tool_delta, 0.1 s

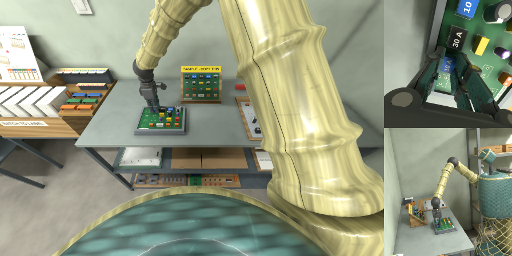R -212 504 583, 1 100 0, 0 0 -100, 21. Base. Camera 554, 0 76 65, 100 0 0

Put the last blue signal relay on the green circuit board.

R499501496500500500479 B500500500
